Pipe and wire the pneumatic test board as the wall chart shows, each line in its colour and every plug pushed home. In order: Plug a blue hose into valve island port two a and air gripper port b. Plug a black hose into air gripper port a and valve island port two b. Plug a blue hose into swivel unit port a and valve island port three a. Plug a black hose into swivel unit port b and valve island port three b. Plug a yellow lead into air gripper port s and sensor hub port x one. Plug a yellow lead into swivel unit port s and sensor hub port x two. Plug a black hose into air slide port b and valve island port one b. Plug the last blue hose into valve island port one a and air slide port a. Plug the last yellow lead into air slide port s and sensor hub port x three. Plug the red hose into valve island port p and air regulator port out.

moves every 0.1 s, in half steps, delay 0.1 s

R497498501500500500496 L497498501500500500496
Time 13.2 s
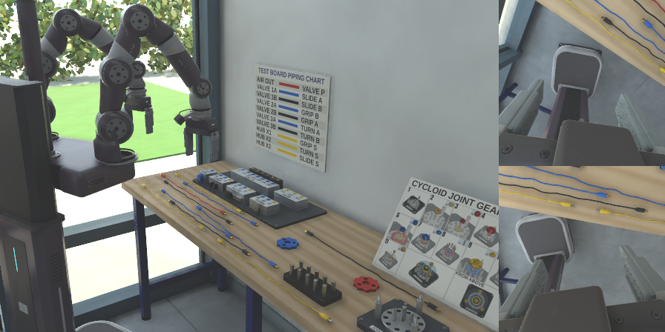C518 R460624638500600499583499445094e416514623 L395617703500600500583500444094e345518680

R497498501497496501500 L492500502502504501500
R494500501493490500489 L482502505504512505488
R488504504483478501500 L465502513508524513500
R483504508474466500488 L447504523513536520487
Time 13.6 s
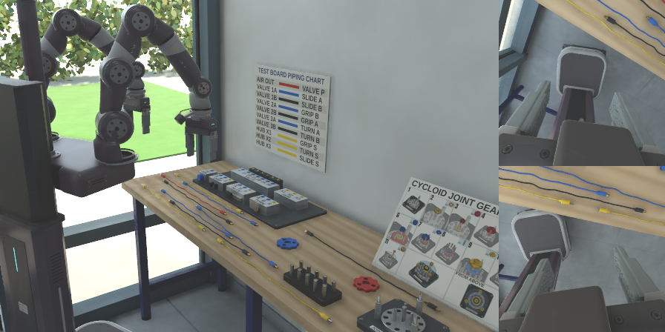C518 R459625638500600495586497450079e416515623 L393618704497600503579504439078e345518680

R483504511467458500500 L435508527514544526500
R485506509465456499489 L431508529514548530489
R486506510464458496500 L431508529513548532500
R486506510464458493494 L432510527512546534496
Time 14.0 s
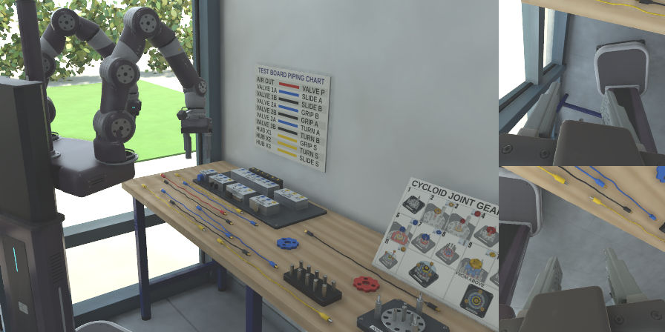C518 R456626641506595471597488481056e418516631 L379619710481597516552524418054e344518680

R489512510464458493500 L439524525508542536500
R490526508466460494500 L443544522503540540500
R492550512467458495500 L446564520499538542500
R492574512466454497500 L448580518493536543500
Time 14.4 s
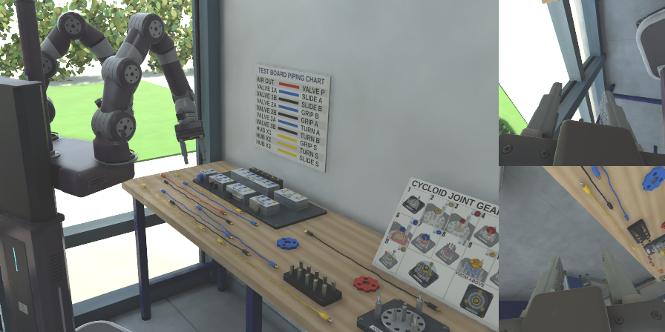C518 R454631643523584451597483517050e419521643 L366627716462588529515537408050e349521681

R491590513468452498500 L448590518489536546500
R492598516471450500500 L448596518488538545500
R491598518476450501500 L449596517485538538500
R490598520481448500500 L450594515483538534500
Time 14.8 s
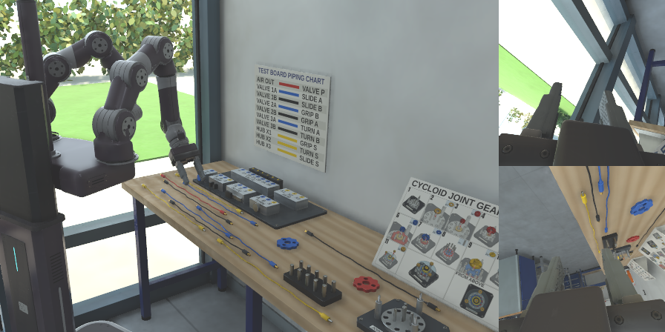C518 R453651647543570444584492554050e421539666 L356647720443575535478527406050e366537689

R489592517486450500500 L452592514482536531500
R490582515488458500500 L455592514481536529500
R494560513494470501500 L462578511484530521500
R496532507499482502500 L473556509489522514500
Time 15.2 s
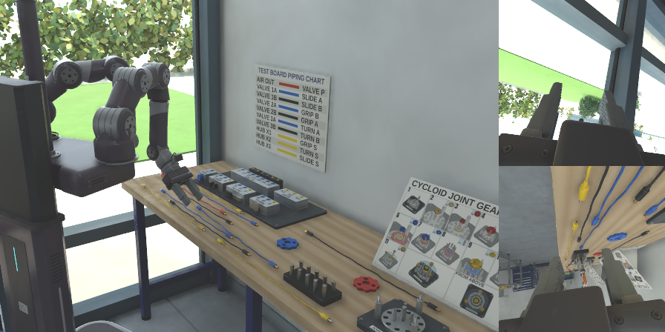C518 R451671651561564453561500579050e416562681 L346668724437566541450506413050e378559696

R497510501 L483530504493514507500
R498502499 L493510500
hold
R498498499500500500500
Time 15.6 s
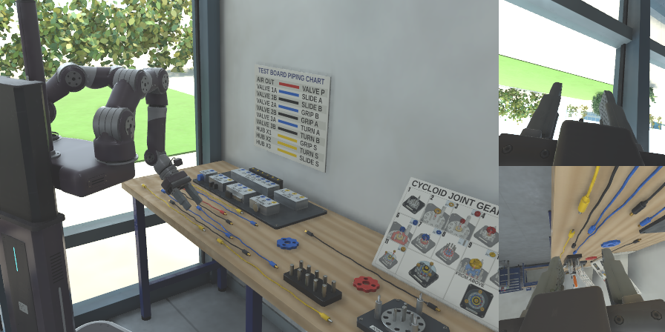C518 R451673652563564457557500582050e415567682 L344673725437565543443500418050e380568699

hold
B504500495
B513499482
B525497466
B536495452
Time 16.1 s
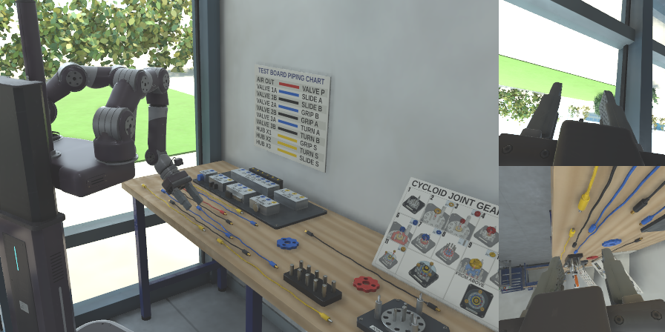C518 R452673651562564455559500581050e417567683 L347673726438565545441500419050e383568700

B544494441
B547494436
B548494435
B544494440
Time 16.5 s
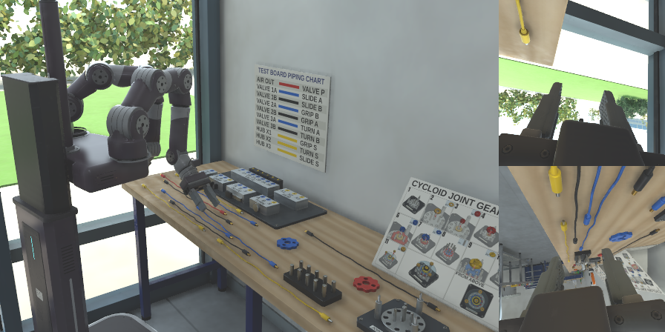C518 R470673646552564444573500568050e444567683 L381674741448565556427499432050e414568707

B537495449
B527496463
B515498479
hold
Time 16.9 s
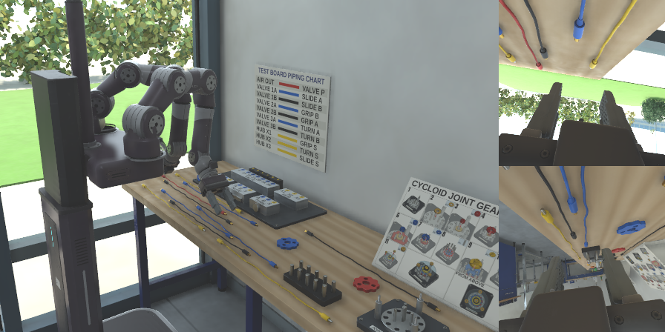C518 R481673640544564438582500558050e457567681 L405674745455565562419499442050e429567708

hold
hold
hold
hold
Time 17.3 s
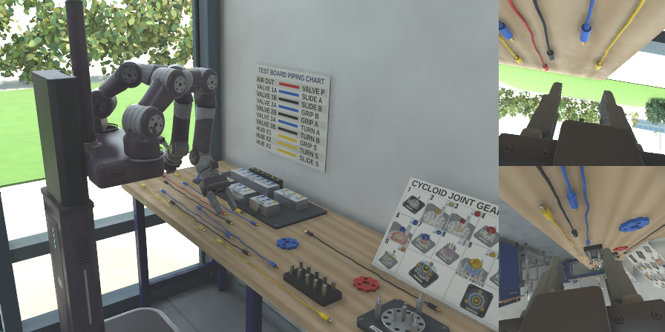C518 R480673639544564437582500557050e458567680 L406673745457565563418500443050e431567708

hold
hold
hold
R498510500500500500464 L500510500500500500466
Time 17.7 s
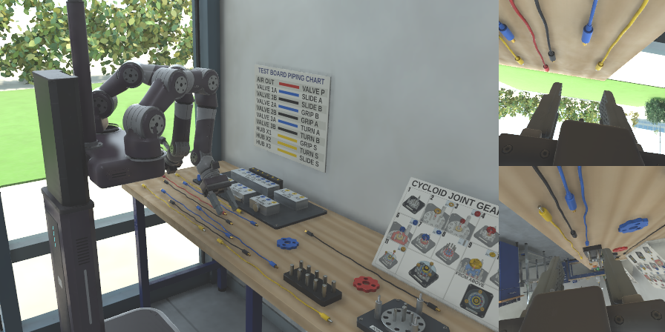C518 R481673639544564437582500557050e458567680 L407673745456565563418500443050e431568708

R498522498 L502522498
R498532498 L502532498
R497538497 L502538498
R497540495 L502542498
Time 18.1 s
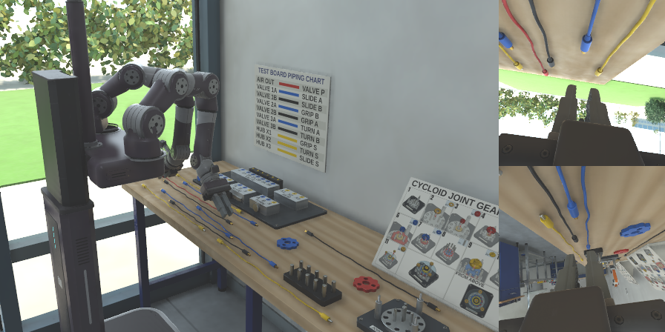C518 R481678639543564437582500557014e459572681 L407678745456564563418500443016e432572708

R499540496 L505540497500500498500
R498534498 L503534497
R496526499 L500528498
R498526500 L500528500
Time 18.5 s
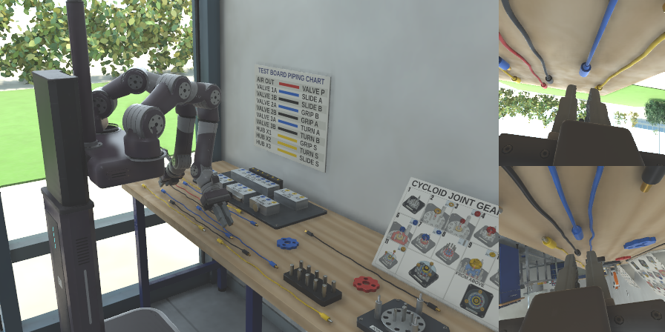C518 R481687638543564437582500557014e460581682 L408687745456564563418500443016e434581708

R498530500 L500528500
R498528500 L498526500
R498520500 L498522498
R498510500 L498512498
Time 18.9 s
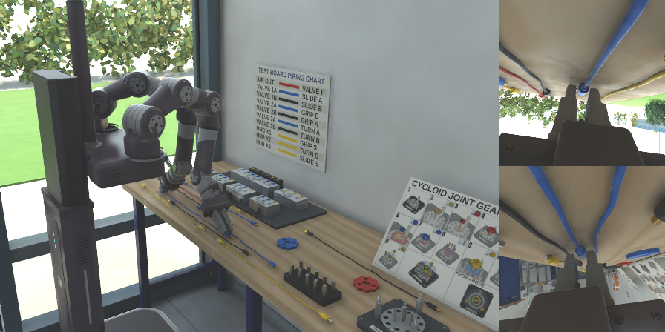C518 R481693638543564437582500557014e460587682 L409693745456564563418500443016e435588708

hold
hold
R500500500500500500486 L500510500496500499484
hold
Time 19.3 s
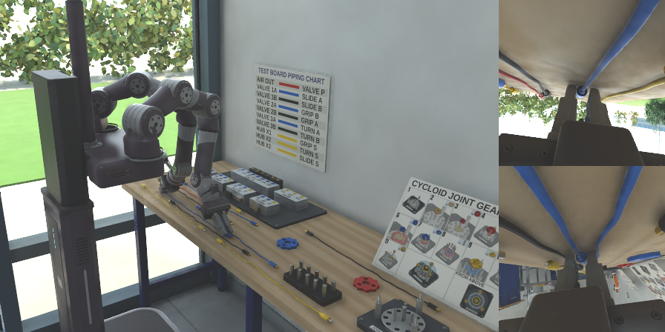C518 R481694638544564437582500557014e460589682 L409693745456563564418501443016e435589707

hold
hold
hold
hold
R498488502 L498498498
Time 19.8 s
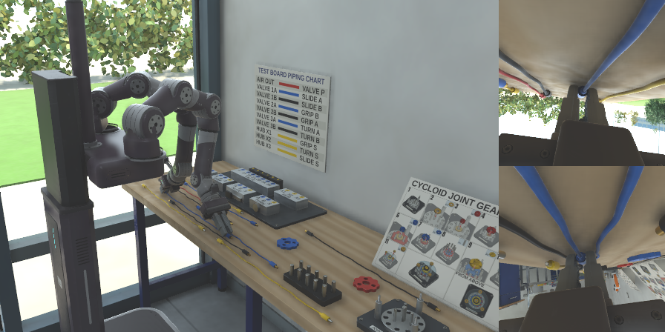C518 R481694638543564437582500557012e460589682 L409693745456563564418501443012e435589707

R497472505502500498500 L501484496495500497500
R499454516509504498500 L505460497493492492500
R499444524515510499500 L510444500493484486500
R502444539525516497500 L519442508489476475500
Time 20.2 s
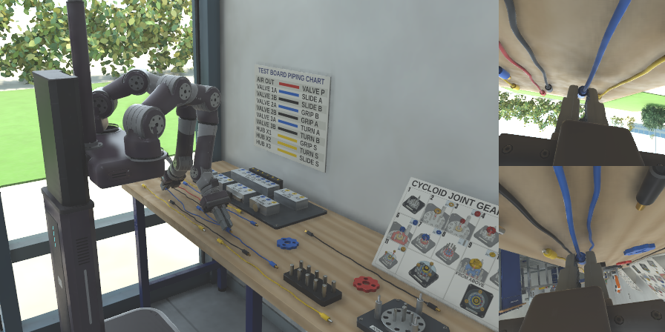C518 R481688640543567439583497555012e459582682 L410688745457568559420502440012e434582708

R505448552533520497500 L524448513485468466500
R508448557537522498500 L527448516483466464500
R510448559539522498500 L531448517484468462500
R510448559541522499500 L533448515485468458500
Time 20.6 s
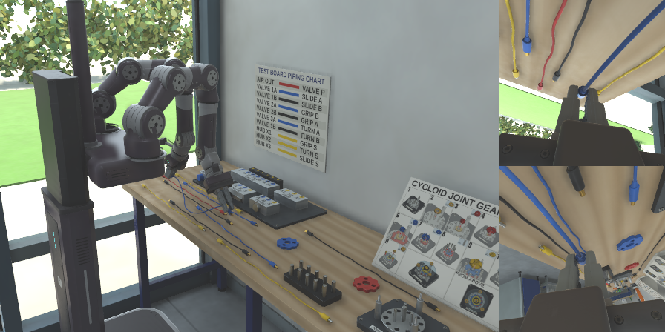C518 R482676652536580452590483540012e458563678 L416676748465584542438512423012e427562719

R509446561541522499500 L533446517487468456500
R511444564543522499500 L535444520487470454500
R510446566543522499500 L537444520487472454500
R507456571543518501500 L536454514489476459500
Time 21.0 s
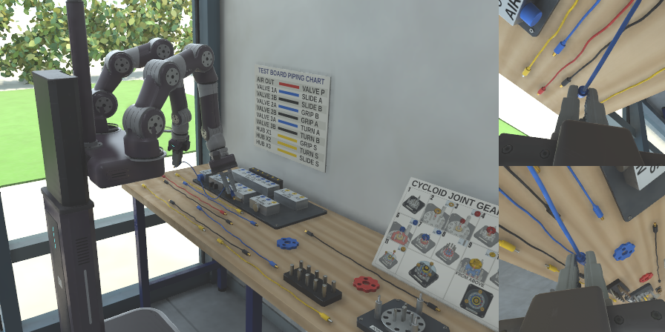C518 R484664666531591474595473518012e455546669 L423664752488596527464521409012e414545726

R505468581540512503500 L535464508488480461500
R500484594540508507500 L537480500488486463500
R495498607539502510500 L539492492487490466500
R491506617538498512500 L540500486486490468500
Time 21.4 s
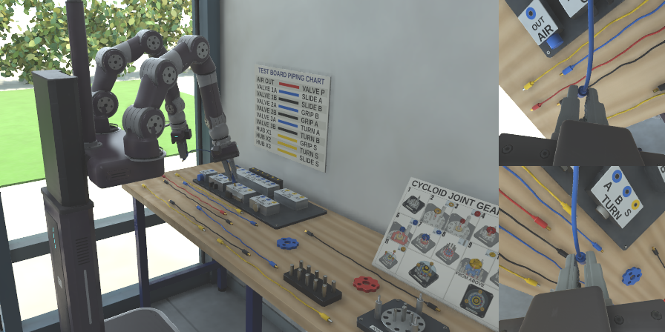C518 R485659685527596499596473501012e452538665 L432658753514597518483520404012e403537728

R490508621538498512500 L540502484486490468500
R491508617538498514500 L538502486488488469500
R496508612536498514500 L537502488488484469500e477528493
R514512603536502512500e516516522 L541508492488482471500e484534497
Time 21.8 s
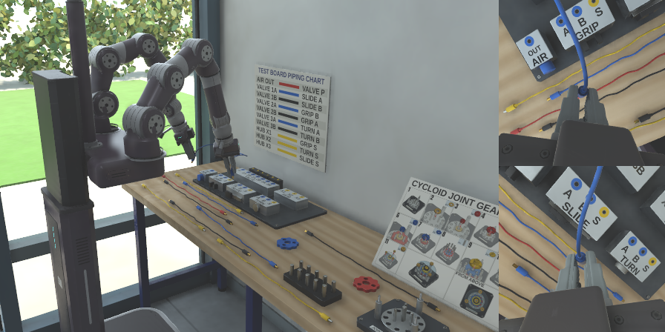C518 R482662713515595527599485496012e455543675 L442658751537592511498512401012e397542727

R536514596535506510500 L541514499489482473500
R557518584533510509500 L544520505491482476500
R573518579533512507500 L549520511495484476500
R578520572532512505500 L546524512496486479500
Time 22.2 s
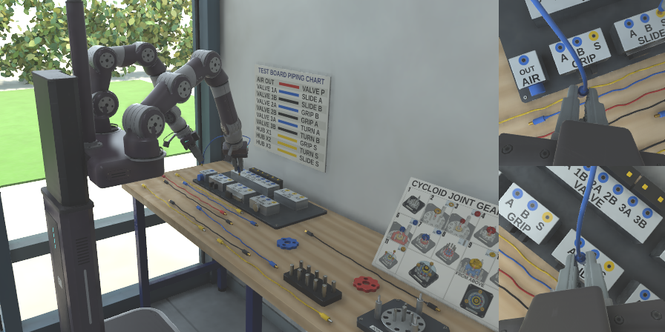C518 R491665730512588546599493488012e461551678 L451662752551585510511505401012e397549728

R575518570530510502500 L545524512496486479500
R562516573524508501500 L549524511498490483500
R547514576518506500500 L553524511501494488500
R533512575 L555524512501496494500
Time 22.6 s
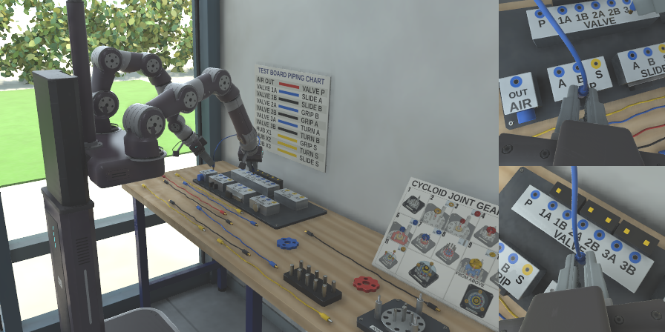C518 R506670745512579560598499481012e469567680 L462667755562578513520500402012e401559730

R520510568506502499500 L553524511500498498500
R511506552 L540518507
R505502534502500498500 L526512502
R503500515 L511504498
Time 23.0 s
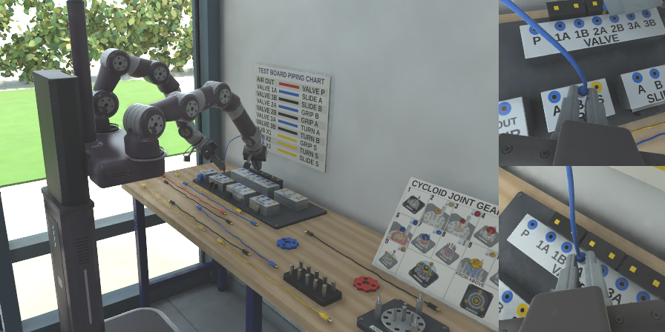C518 R510673759513577563598500480012e468579684 L472671758563576514522500402012e407566731

hold
hold
hold
L500500498
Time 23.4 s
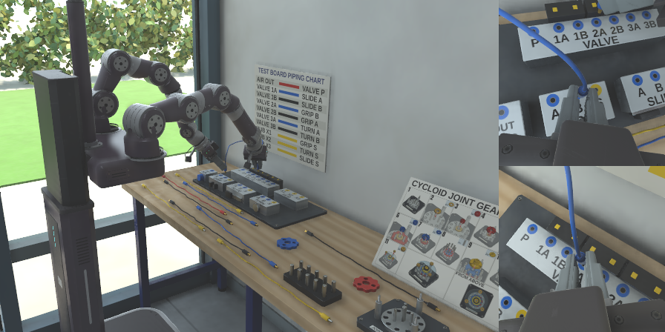C518 R510673760513577563598500480012e468581685 L473672758563576514522500402012e408567731

hold
R497496497
hold
hold
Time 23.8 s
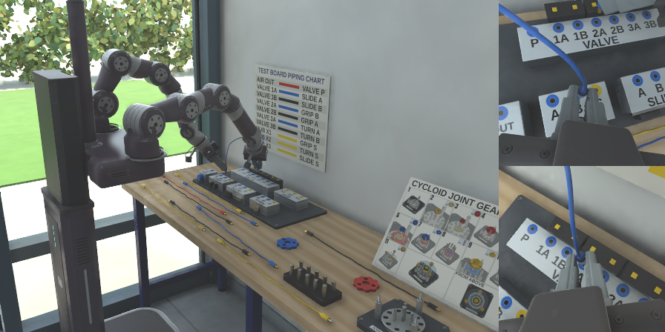C518 R510672760513577563598500480012e468581685 L473672758563577514522500402012e408567731

R497498497
hold
hold
R497516495 L497512505
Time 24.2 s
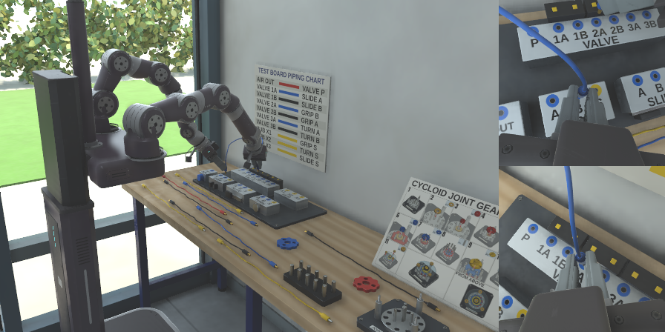C518 R510673760513577563598500480012e468581685 L473672758563577514522500402012e408567731

R497532493498500500500 L496526509
R497530495 L498526508
R499520496 L498518502
R497514495 L496514499
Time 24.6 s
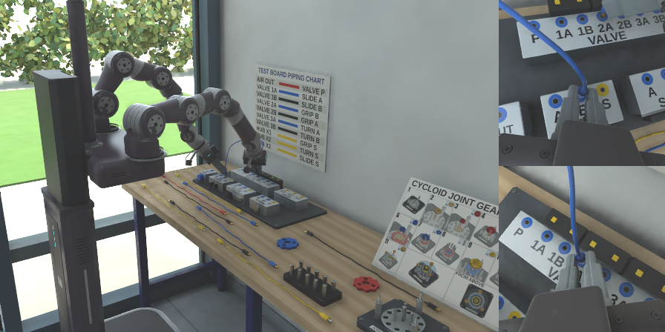C518 R510679759513577562598500480012e468586685 L473677759563576514521500402012e409572733

R497512495 L497514497
R497512495
hold
hold
